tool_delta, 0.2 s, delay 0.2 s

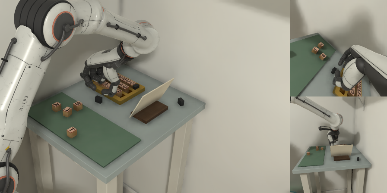R -117 731 1108, -5 100 4, -85 -7 52, 10, tips 24 44 155, 25 90 157, 9 62 105, -14 57 94, -30 56 85. Camera 769, 3 55 83, 100 -6 0

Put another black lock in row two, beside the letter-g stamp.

R500499506500500500501t500500500i500500500m500501500r500500500l501500500
